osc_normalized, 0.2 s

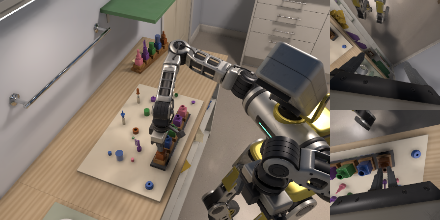R 392 -222 918, 1 0 -100, 63 77 0, 13. L 327 234 1204, 0 0 -100, 0 100 0, 110. Base. Camera 640 445 1837, -26 -66 -70, -94 35 1

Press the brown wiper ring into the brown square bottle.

[0.002, -0.007, 0.075, 0.004, 0.001, 0.000, 0.76, 0.000, 0.000, 0.000, 0.000, 0.000, 0.000, -1.00, 0.000, 0.000, 0.000]
